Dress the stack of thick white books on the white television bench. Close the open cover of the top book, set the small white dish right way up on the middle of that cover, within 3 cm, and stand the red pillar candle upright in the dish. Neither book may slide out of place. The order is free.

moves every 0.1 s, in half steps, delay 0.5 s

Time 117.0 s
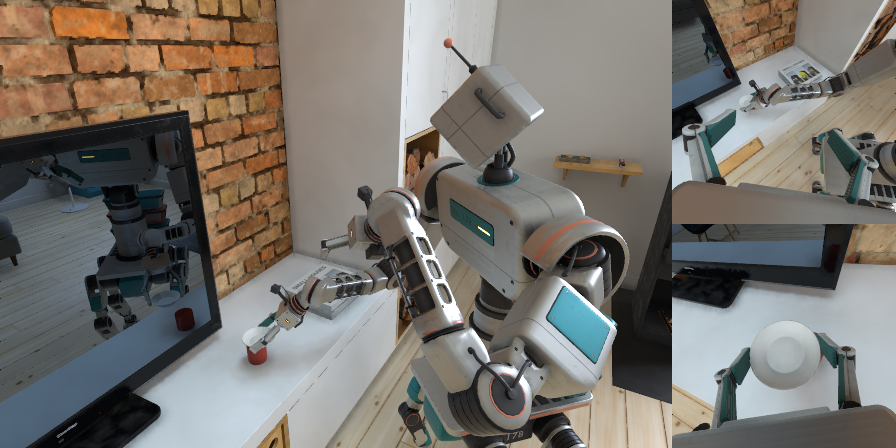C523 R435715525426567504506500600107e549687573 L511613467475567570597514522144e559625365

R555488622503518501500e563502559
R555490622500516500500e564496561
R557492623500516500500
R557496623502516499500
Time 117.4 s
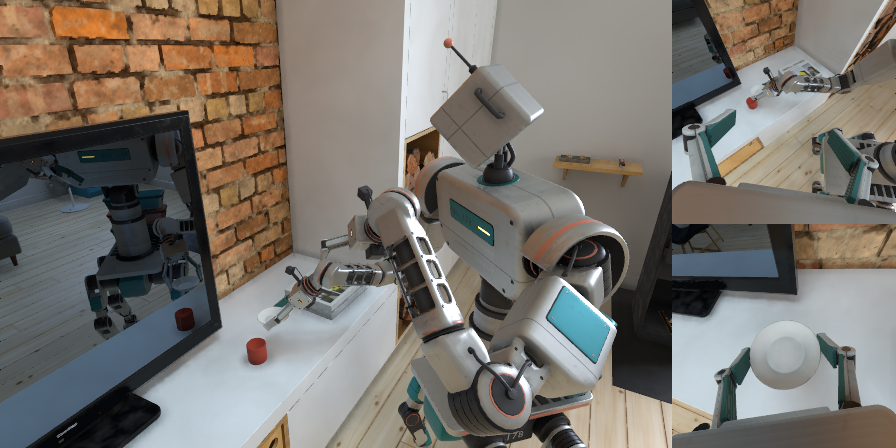C523 R444710545427567511515501599107e559689584 L511613467475567570597514522144e559624365

R556500621502518499500
R556504621502518499500
R555506619500518500500e573476555
R557510618500516500500e574472554
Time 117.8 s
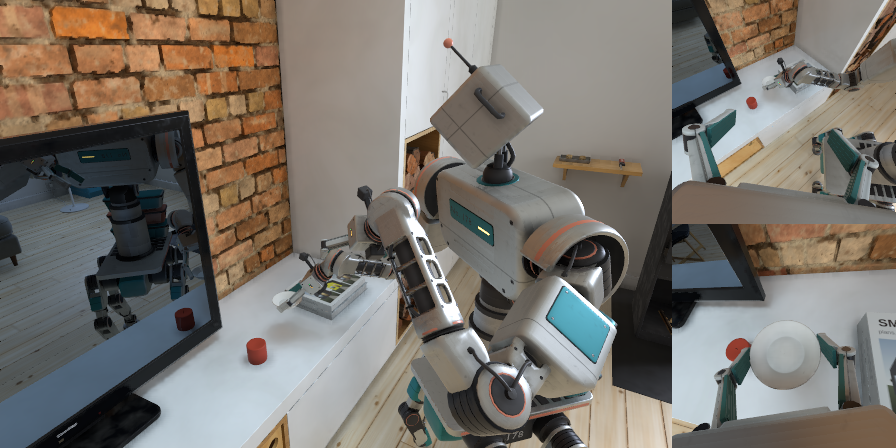C523 R454708566428567518525500597107e571690595 L511613467475567570597513522144e559625365

R555514619502516499500e574470550
R557522618502516499500e574466547
R554526618503516501500e570464540
R555538612502516499500e567466532
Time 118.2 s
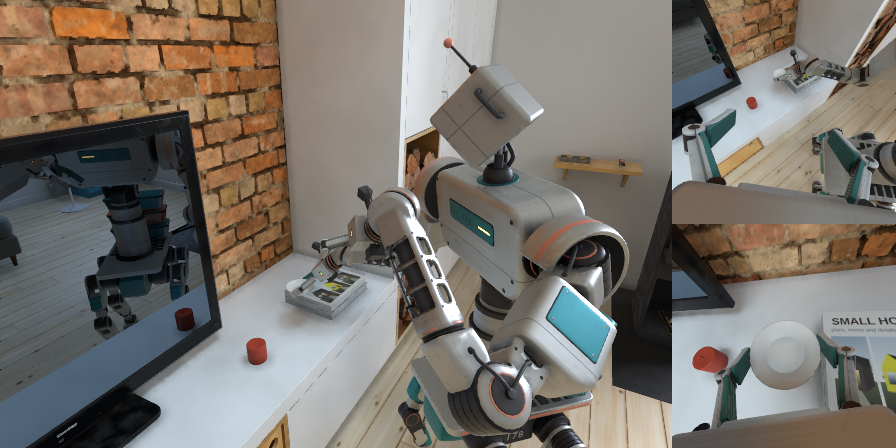C523 R464707588430567525534500594107e583687606 L511613467475567570597514522144e559624365

R551546605502516499500
R544556591500516500500
R536558572501514502500
R524550547
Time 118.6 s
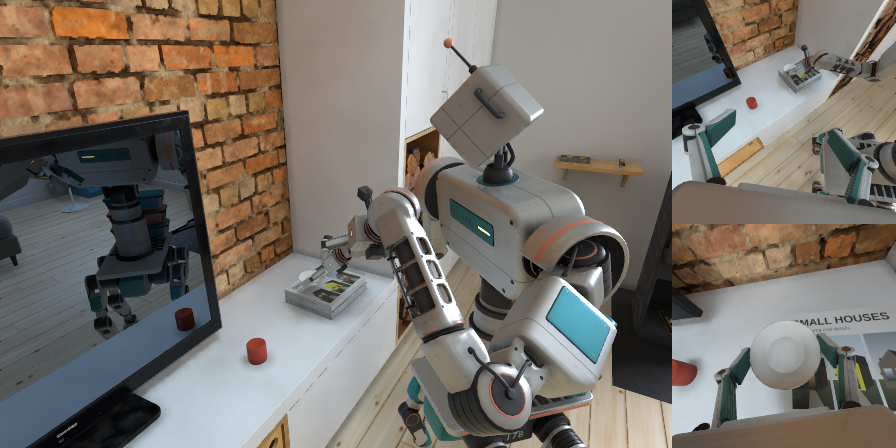C523 R474710609433567531543500590107e596681616 L511613467475567570597513522144e559625365

R516538528500506500500
R506520513
hold
hold
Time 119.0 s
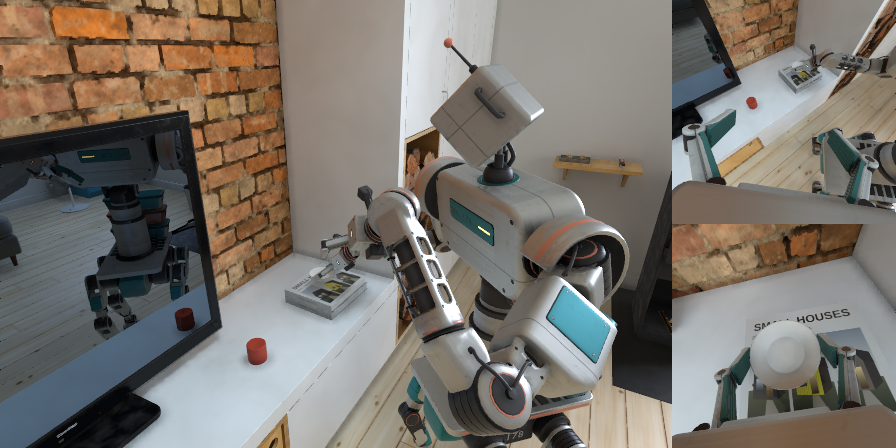C523 R483717628437568538551500586107e607676621 L511613467475567570597514522144e559624365

hold
R500500500
hold
R500504500
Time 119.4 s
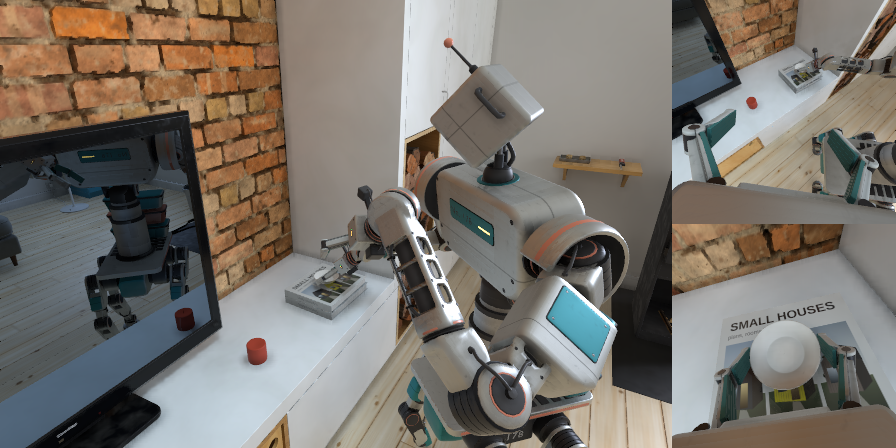C523 R486725635438567541555500583107e610675621 L511613467475567570597514522144e559624365

R500508500
R500512500
R500514500
R502514499
R502514499
R500500500500500500500
